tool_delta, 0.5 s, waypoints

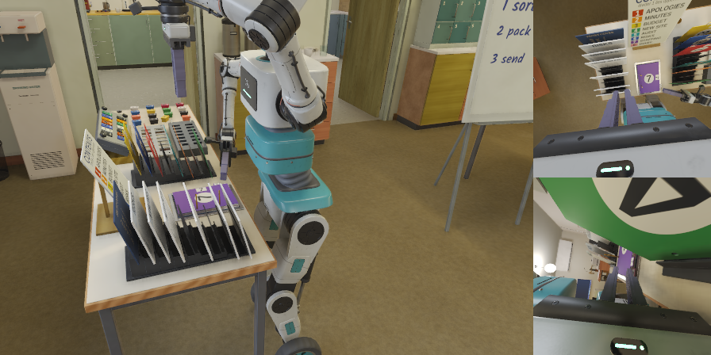R -150 693 1261, 1 23 -97, -9 97 23, 18. L -214 273 939, 0 100 0, -35 0 94, 14. Base. Camera 1540, 1 49 87, 100 -3 0

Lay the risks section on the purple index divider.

R482362548505459454500 L500500500500500500500 B500500500
